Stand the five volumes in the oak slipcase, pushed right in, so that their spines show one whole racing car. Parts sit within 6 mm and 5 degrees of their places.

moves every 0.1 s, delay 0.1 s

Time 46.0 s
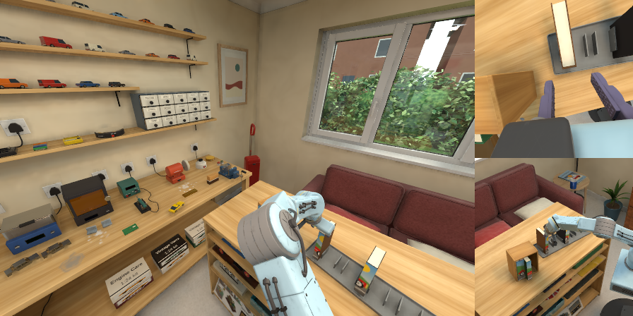C524 R583642386540586531562500421053e514568310

hold
R500500500500499500500
hold
R500500500500500500500
hold
hold
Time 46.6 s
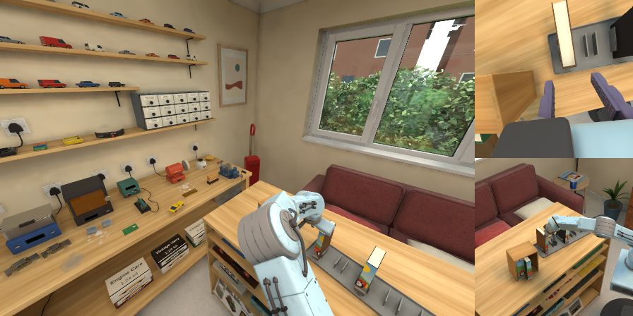C524 R583642386540586532562500422053e514568310

R509510502
R518521505499500500496
R521529507
R516531508499500500494
R512528506500500500500
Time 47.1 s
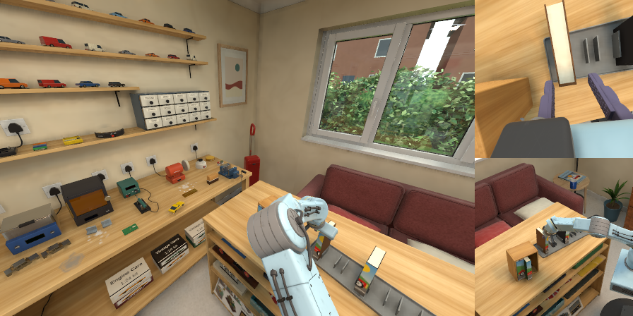C524 R589652388539587530562499422047e519572316

R510521505500500500494
R507513501
R505508499
R503504498
hold
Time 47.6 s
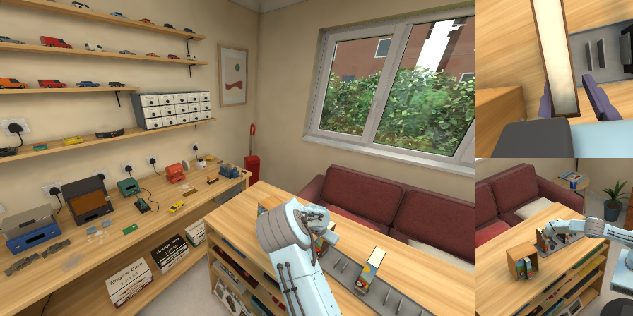C524 R594661389539587530562499422041e524577321

hold
R500500500500500500460
hold
hold
hold
hold
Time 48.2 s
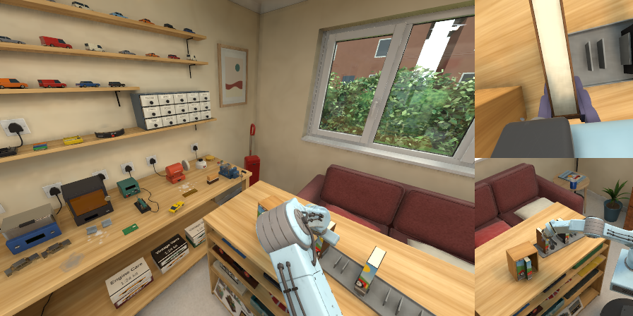C524 R594661389539587530562499422025e525577321

hold
hold
hold
R498487498
R495475496
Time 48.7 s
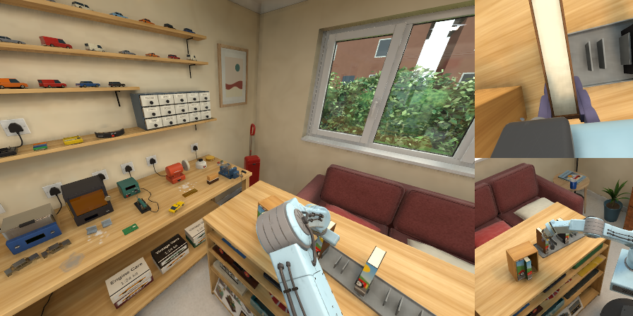C524 R594661389539587530562499422024e525577321

R486470493501501500500
R475475491e474490482
R461484488500501500500
R451494487500502499500
R447498488500503499500
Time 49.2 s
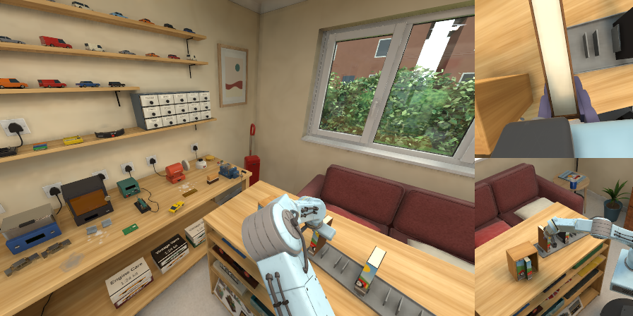C524 R583649385539587530561500421024e514571312

R445499489
R447499489500502500500
R446499489500502500500
R445499492500502500500
R446499494e465518477
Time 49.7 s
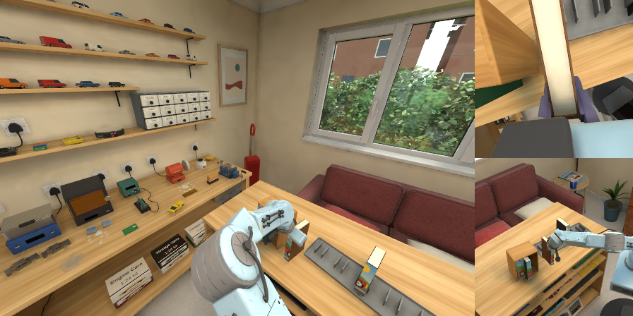C524 R554648379541587528557499418024e492574299

R446500499500501499500e469521481
R446500505e476520486
R453499513e484519495
R460499517
R470500516
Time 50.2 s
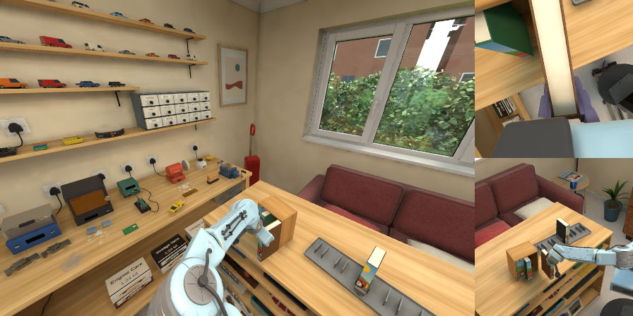C524 R525648380542587527556499417024e478584291

R479500512500499500500
R490499507
hold
hold
hold
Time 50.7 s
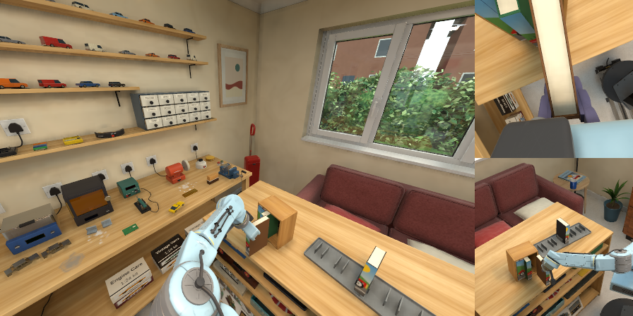C524 R515648386542587527556499417024e476589292

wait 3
R499510507501500499500
R497521513
R496524514
R499518511
R506509511
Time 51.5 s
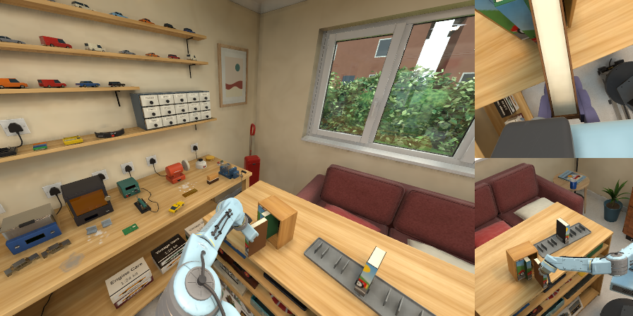C524 R514656390542586528556499417024e477595296

R513502511
R517499511
R516499511
R513499510
R511499508
